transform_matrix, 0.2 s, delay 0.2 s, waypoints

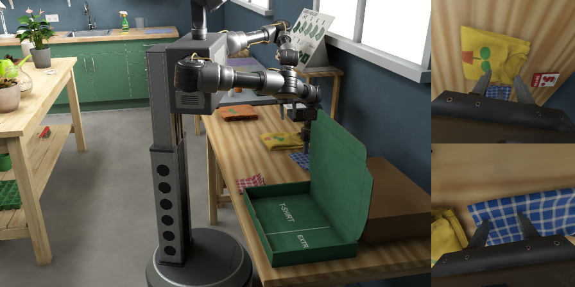R 530 82 836, 0 0 -100, 47 -88 0, 60. L 422 264 950, 10 -11 -99, 94 34 5, 49. Base. Camera 459 -1657 1658, -19 89 -41, 98 20 -2
right matrix: 0.881 0.473 -0.002 0.530 0.473 -0.881 0.002 0.082 0.000 -0.003 -1.000 0.836; gripper: 0.060
left matrix: -0.334 0.938 0.097 0.422 0.932 0.343 -0.115 0.264 -0.141 0.052 -0.989 0.950; gripper: 0.049
base: 0.000 0.000 0.000

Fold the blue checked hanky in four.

right matrix: 0.882 0.472 0.003 0.532 0.472 -0.882 -0.001 0.067 0.002 0.002 -1.000 0.865; gripper: 0.056
left matrix: -0.333 0.938 0.097 0.425 0.933 0.343 -0.106 0.239 -0.133 0.055 -0.990 0.943; gripper: 0.043
